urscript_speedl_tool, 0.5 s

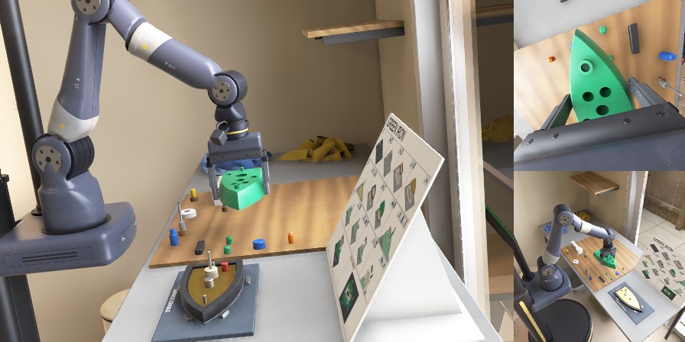R -78 355 1391, 0 100 1, -100 0 3, 99. Base. Camera 1269, -3 22 97, 99 12 0

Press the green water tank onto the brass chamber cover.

speedl(in_tool([0.226, 0.034, 0.000, 0.00, 0.00, 0.00]), a=5)
rq_move(49)
set_base([0.000, 0.000, 0.000])
